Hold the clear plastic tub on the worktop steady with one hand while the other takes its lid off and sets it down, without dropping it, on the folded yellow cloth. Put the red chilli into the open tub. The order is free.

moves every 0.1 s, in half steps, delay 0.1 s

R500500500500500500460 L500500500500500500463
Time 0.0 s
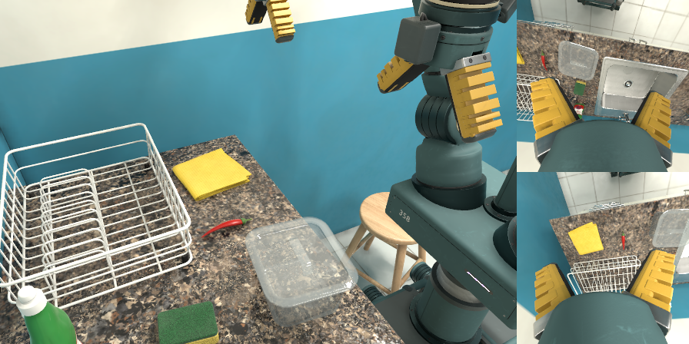C536 R508559436500600500544500410087e585526467 L552553344500600500544500410087e634524339

R500504492500504500460 L500506500506496500500
R503512480500512500460 L500518500514488499500
R506522464500522500500 L502534496524478497500
R509530452500528500460 L502544496532470498500
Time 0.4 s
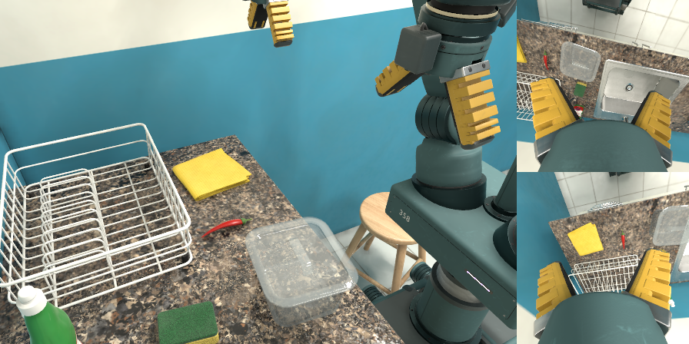C536 R509561433500600500538500408074e585526466 L552556344500600506549505413083e635525339

R512536443500534500474 L502552496536464498500
R514540437500538500500 L500556496540462496500
R514542431500542500500 L500558496542460497500
R512542431500542500500 L500556496542460499500
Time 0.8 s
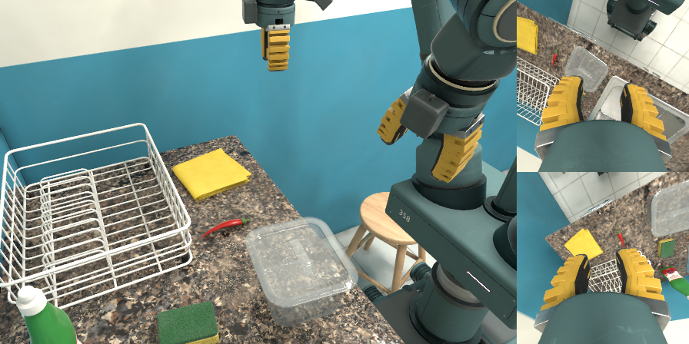C536 R511569421500600500514500401037e584526464 L553567343498595532569525432051e637525335

R512544429500542500500 L502558496542460499500
R512542433498542500500 L502556496542462497500
R512542431498542500500 L502556496542462497500
R514544429500544500500 L500558496542460499500
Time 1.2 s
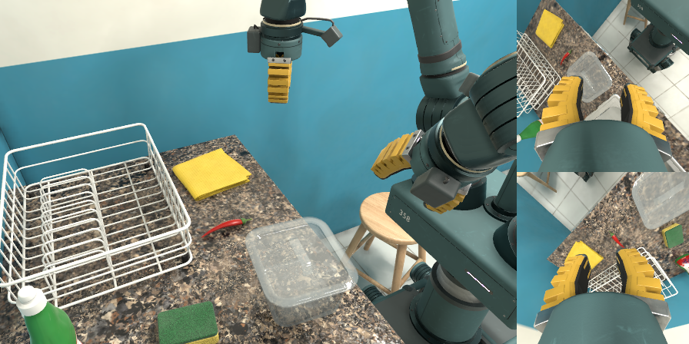C536 R514577407500600500484500401037e580526460 L553579342487581557585539464051e641526332

R514544429500544500500 L502558494542460499500
R514542431500544502500 L502558496542460497500
R514542431500542502500 L500558496542460497500
R514544429498542500500 L500558496542460499500
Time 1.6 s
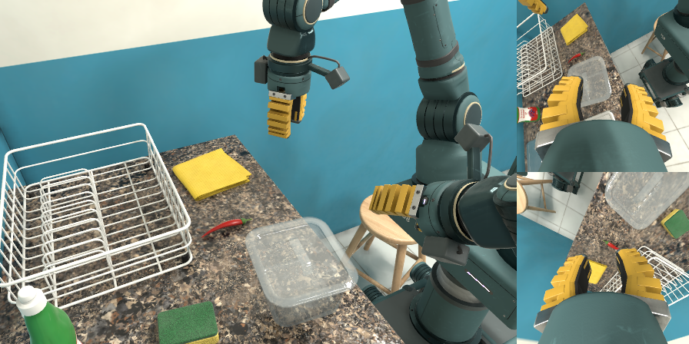C536 R517586392500600501455500411037e576527453 L553591341469562572590543502051e642527329

R512544429498544500500 L502558494542460499500
R512542433500544500500 L502556496542462497500
R512544431500544500500 L500558496542460497500
R512544429498542500500 L500558496542460499500
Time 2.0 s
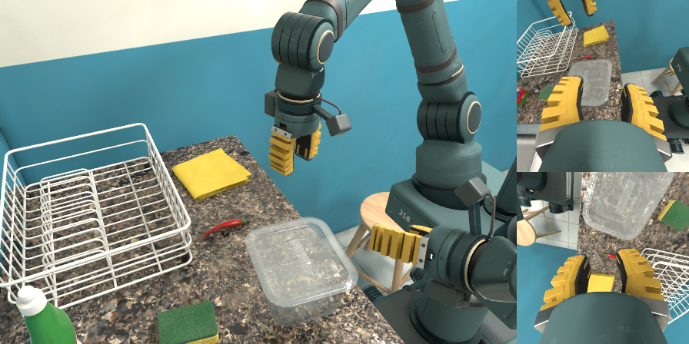C536 R520595378500600501430501429037e571529444 L553603341449540576585534539051e641529325

R512544431498542500500 L500556496542460499500
R514542435500542500500 L502556496542462497500
R512538441500538500500 L500554496540464496500
R509532446500532502500 L500550494536466498500
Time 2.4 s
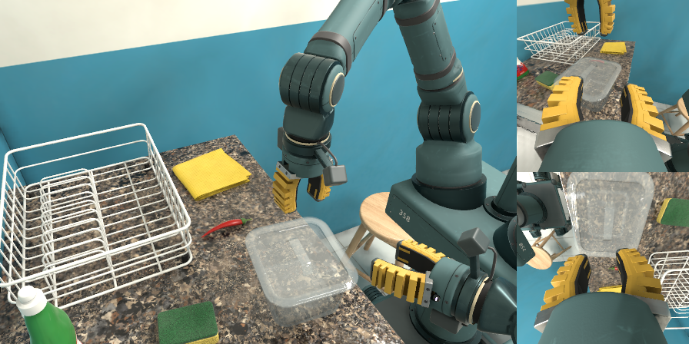C536 R522604364500600500412501453037e567532433 L554614340429519568571517569051e634534319

R509524458500526502500 L500542496530470498500
R508516470500518500500 L500528498522478499500
R503510482498510500500 L500516500512488499500
hold
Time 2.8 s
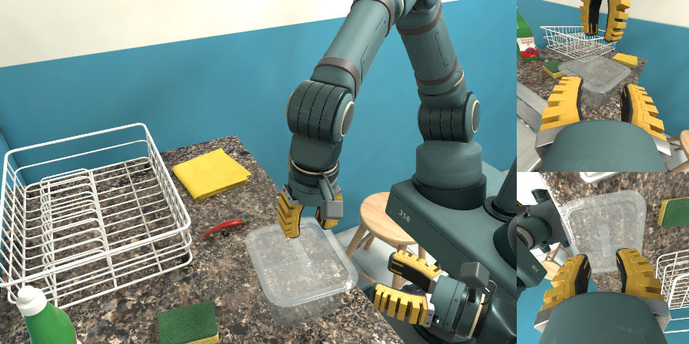C536 R524609355500600501405500468037e566535424 L554622339418507556556501583051e627540312

R500502500
L502500502500500500500
hold
R500500500500500500497
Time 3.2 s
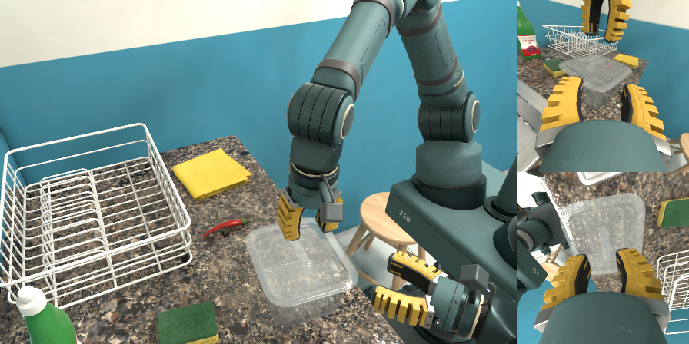C536 R524609355500600500405500469037e566535424 L554622339417507555556500583051e626541312

R500504502 L494520502
R498512504 L486550503
R494520504 L475572509
R494526504 L469574514500498500500
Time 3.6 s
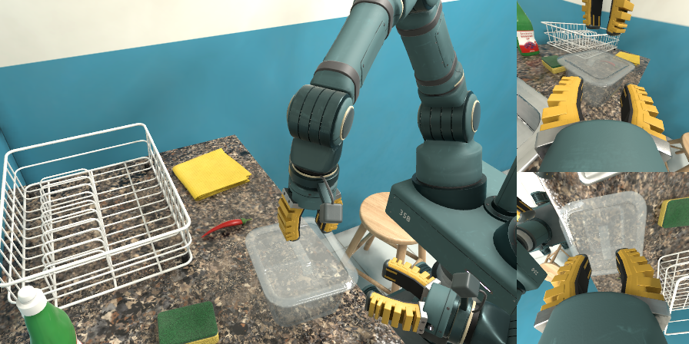C536 R524611356500600500405500469036e566535424 L552629340417507556556500583051e622544310

R496528506 L464554524
R495530510 L458526530
R493532510 L456506531
R494532508 L460500526
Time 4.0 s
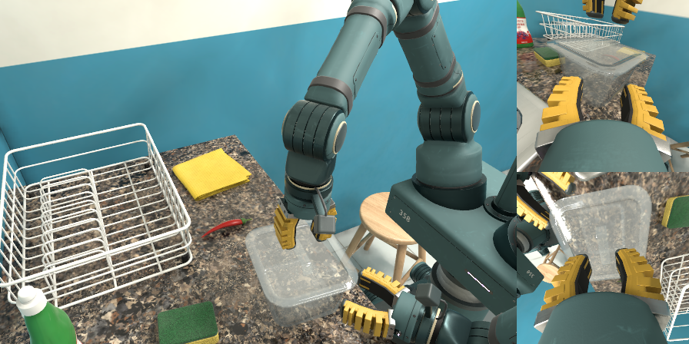C536 R522617357500600500405500469036e565536423 L544638345417507555555500583051e609554307

R496532508 L473498518
R496528508 L485496509
R496524506 L492492506
R498520506 L496490504
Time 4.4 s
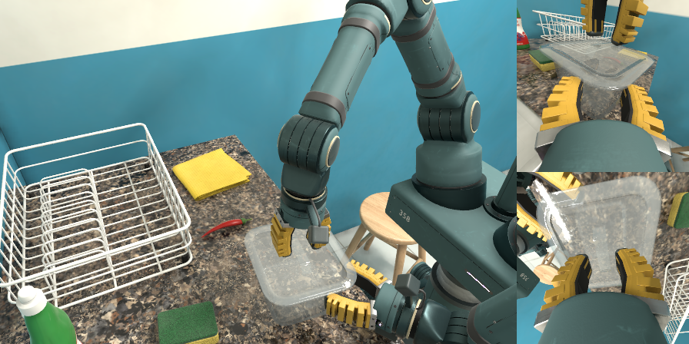C536 R521623358500600500405500469036e563538423 L539638348417507555555500584051e606555309

R500518506 L498492502
R500514504 L500494500
R498510502 L500496500
hold
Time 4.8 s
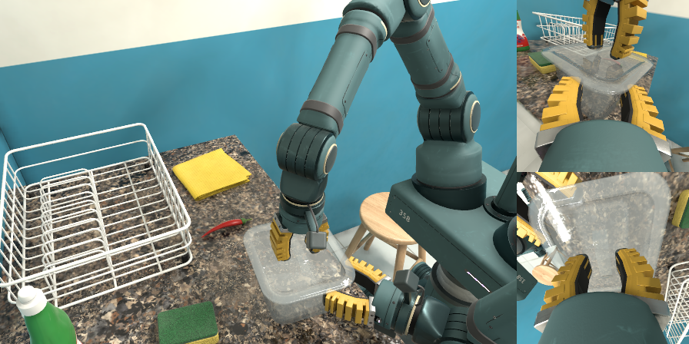C536 R521627359500600500405500469036e562538422 L538636348417507555555500584051e607554309

hold
R500500500500498500476
R500500500
R500500500500500500500
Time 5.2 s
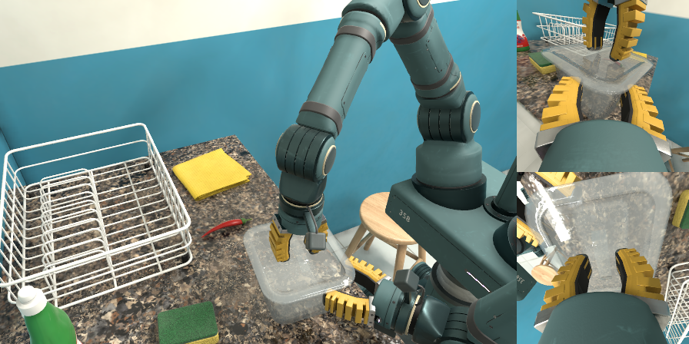C536 R521627359500600500405500468036e562539422 L538636348417507555555500584051e607554309

hold
hold
hold
hold
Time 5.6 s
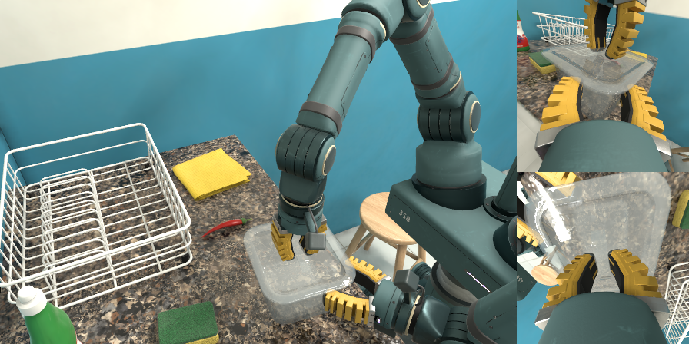C536 R521627359500600500405500468017e562539422 L538636348417507555555500583051e607554309

hold
R500500500500500500496 L500498500
R500498500 L500496500
hold
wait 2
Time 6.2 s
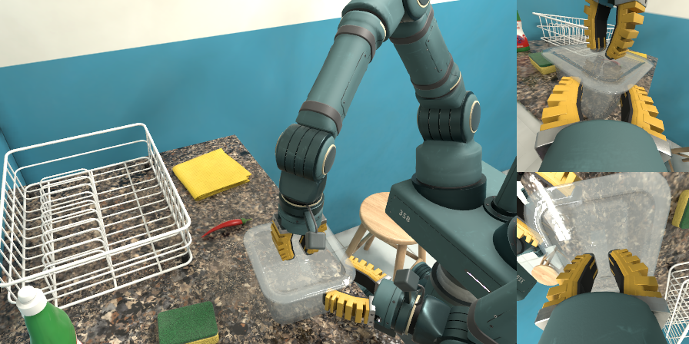C536 R521627360500600500405500468017e562539422 L538636348417507555555500584052e607553310

R500484500
R498470506
R486464529500498500500e502490532
R473472556500496500500
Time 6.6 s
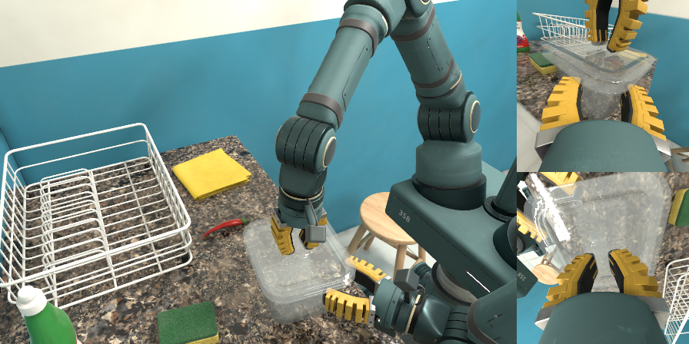C536 R521623360500600500405500468017e563538423 L538636348417507555555500584051e607553310

R457484580500494500500
R452494591500494500500 L500500502
R450500597502494500500
R450502599502494500500
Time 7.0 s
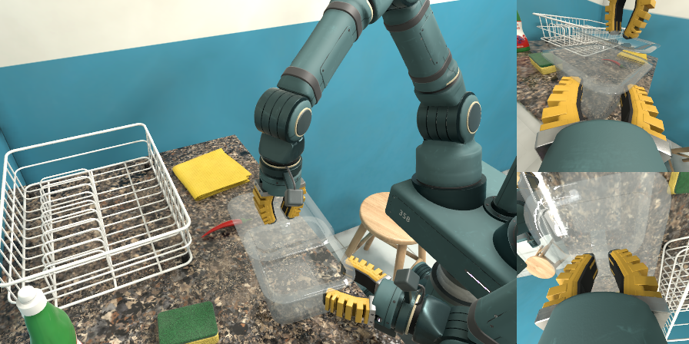C536 R512620377500600500407500464017e562536434 L538636348417507555555500584051e607553310

R450502597500492500500
R450502599500492500500
R448500599500494500500
R450502597500494500500
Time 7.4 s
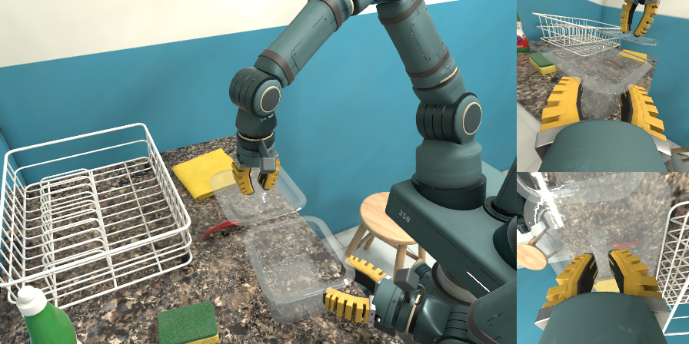C536 R501621397500600500409500459017e561535444 L538636348417507555555500584052e607553310

R448502599500494500500
R450502597502492500500
R450504597502492500500
R450510597500494500500
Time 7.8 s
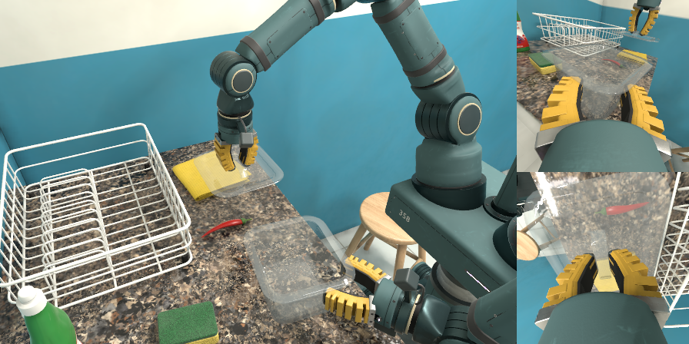C536 R491621418500600500411500455017e560537451 L538636348417507555555500584051e607553310

R452524593500494500500e476522533
R455540587500492500500
R457556580500492500500
R464570570500494500500
